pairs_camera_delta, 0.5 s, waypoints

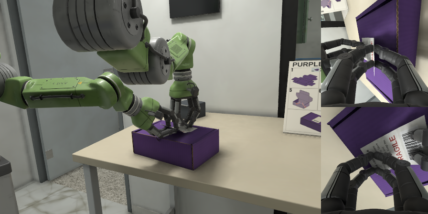R 86 54 882, 8 96 25, -92 17 -36, 0, tips 19 -7 146, 18 6 146, -18 7 146, -18 -6 146. L 31 65 815, 67 43 60, -41 89 -17, 0, tips 18 4 146, 18 -8 147, -18 -6 146, -18 6 146. Base. Camera 352, -6 -97 -22

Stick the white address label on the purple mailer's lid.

R: position x=+1 y=+6 z=+1 rotation rx=+0.2 ry=+0.0 rz=+0.0 thumb thumb_x=+0 thumb_y=+9 thumb_z=-4 index index_x=+0 index_y=-13 index_z=-6 middle middle_x=+0 middle_y=-13 middle_z=-6 ring ring_x=+0 ring_y=+13 ring_z=-6 | L: position x=-1 y=-4 z=+0 rotation rx=-0.1 ry=+0.0 rz=+0.1 grip=+2 thumb thumb_x=+0 thumb_y=+3 thumb_z=+0 index index_x=+0 index_y=-4 index_z=+1 middle middle_x=+0 middle_y=-4 middle_z=+1 ring ring_x=+0 ring_y=+4 ring_z=+1 | base forward=+0 left=+0 turn_left=+0.0
